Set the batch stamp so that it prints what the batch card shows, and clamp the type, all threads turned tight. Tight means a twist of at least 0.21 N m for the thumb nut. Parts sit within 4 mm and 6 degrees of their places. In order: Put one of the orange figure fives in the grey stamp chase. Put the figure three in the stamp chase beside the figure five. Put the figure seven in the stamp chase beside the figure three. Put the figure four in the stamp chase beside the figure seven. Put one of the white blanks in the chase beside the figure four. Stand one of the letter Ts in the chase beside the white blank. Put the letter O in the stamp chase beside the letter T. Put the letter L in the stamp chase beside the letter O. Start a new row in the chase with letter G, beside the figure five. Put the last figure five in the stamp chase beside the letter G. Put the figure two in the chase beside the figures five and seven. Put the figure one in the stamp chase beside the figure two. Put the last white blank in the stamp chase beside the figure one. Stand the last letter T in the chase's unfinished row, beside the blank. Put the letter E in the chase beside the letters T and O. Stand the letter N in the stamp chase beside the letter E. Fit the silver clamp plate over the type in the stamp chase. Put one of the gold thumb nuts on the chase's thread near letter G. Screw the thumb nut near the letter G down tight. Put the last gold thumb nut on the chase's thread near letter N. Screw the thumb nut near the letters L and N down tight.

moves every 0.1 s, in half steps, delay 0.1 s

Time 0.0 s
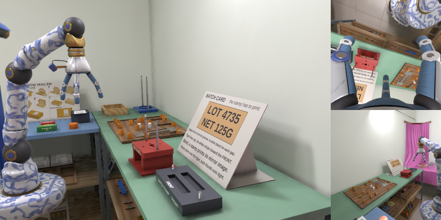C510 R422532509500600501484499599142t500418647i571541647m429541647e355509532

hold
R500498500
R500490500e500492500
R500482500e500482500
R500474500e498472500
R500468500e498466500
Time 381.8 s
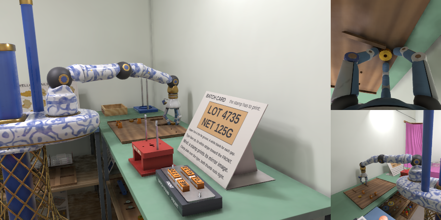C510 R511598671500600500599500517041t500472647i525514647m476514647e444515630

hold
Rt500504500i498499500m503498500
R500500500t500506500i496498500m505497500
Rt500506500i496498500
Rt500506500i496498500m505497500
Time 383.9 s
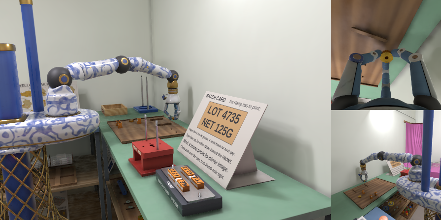C510 R511587668500600501599500516023t500481646i519511646m485509645e442503630

R499476461498506499500m510495495e487456500
R497476454499506502500e489456494
R496474433499506502500i488491494e491444484
R497470414500510500500
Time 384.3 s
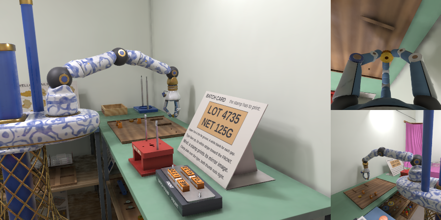C510 R511583660500600501599500513023t500481646i519511646m485509645e440496630

R497466403500512500500t500511495i487490493m512494494
R495466401497512501500t500512494i485490492m513493493
R497468401497512501500t500514494i484489491m515492493
R497468401499512502500t500513494
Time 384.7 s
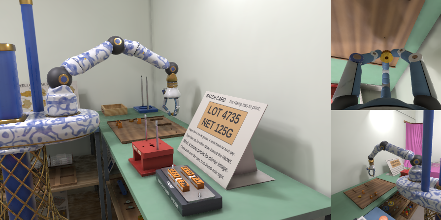C510 R511575636501600501600499503023t500481646i519511646m485509645e438478621

R498468399499512502500i483488491
R498468399497512501500i484489491m514493492
R497468401497512501500t500510495i487491493m511495494
R497466401499512502500t500508497i490492495m508496496e496472464
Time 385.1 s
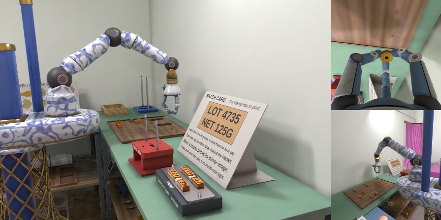C510 R510569617500600500600500495023t500481646i519511646m485509646e437471614

R497468401500510500500m507497497e498474465
R497468401500512500500t500509496i489492494m509496495
R498468399497512501500t500509496i490492495m508496496
R498468399497512501500i489492494m509496495
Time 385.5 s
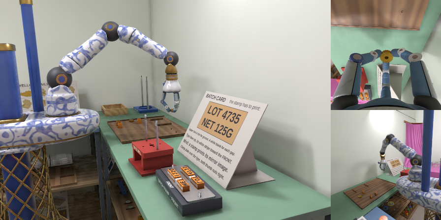C510 R510562596500600501599500486023t500481646i519511646m485509645e437465606

R497468401500512500500i490492495m507496497
R497468401500512500500
R497470401499512502500
R497470401499512502500t500510495i488491493m510495495
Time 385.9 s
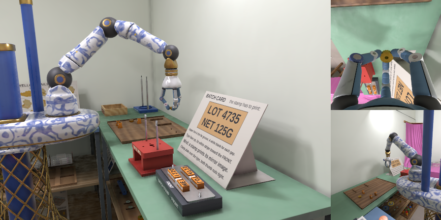C510 R509555571500600501597500476023t500481646i519511646m485509646e437461594

R498474399498512499500t500511495i486490493m512494494
R497478397498512499500t500512494i485490492m513493493
R499482397500512500500t500513494i484489491m514493493e517512459
R499484397500512500500
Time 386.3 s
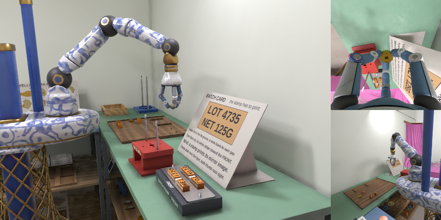C510 R509550552500600500595500469023t500481646i519511646m485509645e439461586

R498484399500512500500t500513494i483489491
R497484397500512500500
R497484397498512499500
R497484397498512499500
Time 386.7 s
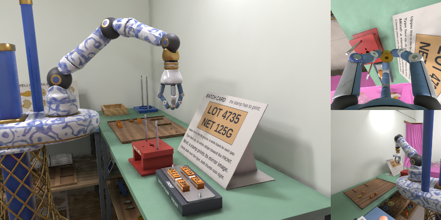C510 R508547529500600501592500460023t500481646i519511646m485509645e443465575

R497486397500512500500
R499488397500514500500
R498494399498514499500
R498498406498512499500
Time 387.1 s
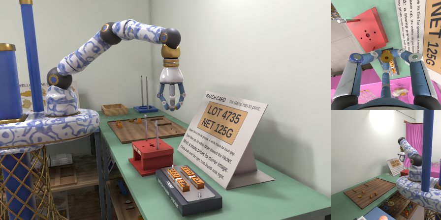C510 R508544507499600500587501451023t500481646i519511646m485509645e446472561

R498502423499508497500
R498508440499506497500
R499514455500506500500
R501520462500504500500
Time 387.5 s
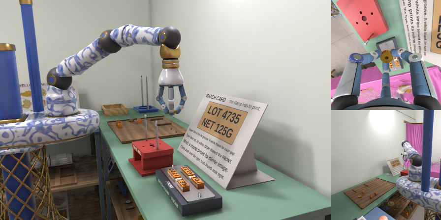C510 R507545492500600500584500446023t500481646i519511646m485509645e447481547

R500524466499504497500
R499528472499504497500
R499532478
R500536481500502500500
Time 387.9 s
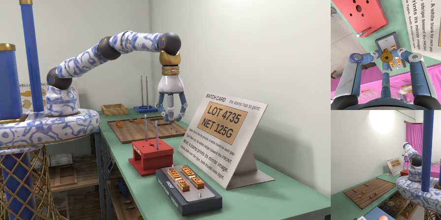C510 R507551485500600500583500444023t500481646i519511646m485509645e447488540

R499554485
R500574487
R501586492
R499586496t500511495i483489491m514495494
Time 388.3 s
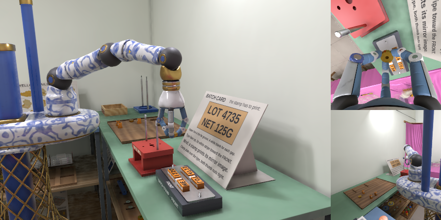C510 R507564481500600500582500443022t500482646i520510646m485508645e448494537

R500566500
R499542502
R499520502i484490491m513496494
R500506500t500506497i489493494m507499497
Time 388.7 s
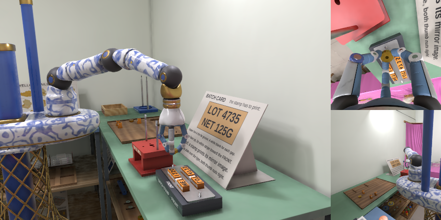C510 R507577481500600500582500443022t500482646i520510646m485508646e450500537

hold
Ri488494494m507499497
R500500500t501507497i486493493m509498496
R499512497t501508497i485492493m510497496
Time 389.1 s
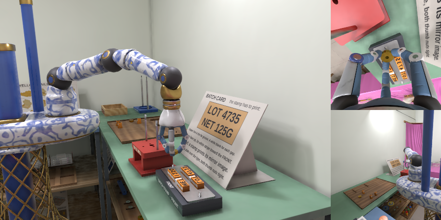C510 R507578481500600500582500443023t500482646i520510646m485509646e450500537

R498526495e504520499
R496534492m511497495
R498536495
R499528497i485492493m510498496
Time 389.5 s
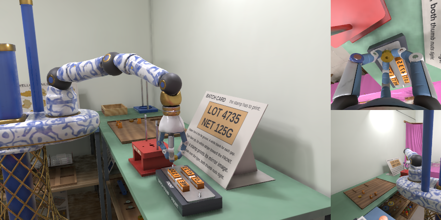C510 R507585480500600500582500443023t500482646i520510646m485509646e450505536

R498520499
R498510499t501507497m509498496
hold
hold
